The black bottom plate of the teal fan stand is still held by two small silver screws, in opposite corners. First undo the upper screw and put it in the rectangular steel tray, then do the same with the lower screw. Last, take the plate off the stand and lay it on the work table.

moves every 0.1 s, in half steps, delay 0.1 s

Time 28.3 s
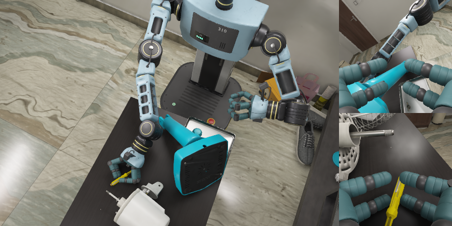C562 R469786333448545428419500558007t519489609i519512609m481514609r481486609e494749449 L560731386408525530539551576020t519518609i519482609m481482609r481518609e641776408

Rt500505500i500495500
Rt500505500i500495500
Rt500499500i500500499m500499499r500501500
Rt500501499i500497498m500495498r500505498
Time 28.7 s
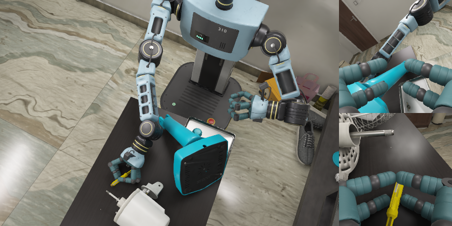C562 R469786333448545428419500558000t519494609i519507609m481514609r481485609e495749449 L560731386408525530539551576020t519518609i519482609m481482609r481518609e641776408

Ri500498498r500504498
Rt500503499i500496498m500494498r500505498
Rt500501499i500498499m500497499r500503499
hold
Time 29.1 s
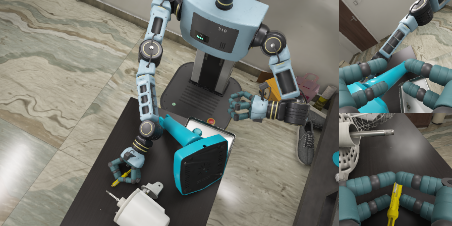C562 R469786333448545428419500558000t519494609i519507608m481512609r481487609e495749449 L560731386408525530539551576020t519518609i519482609m481482609r481518609e641776408

hold
R499496504
R499490504
R500482506
R501474508
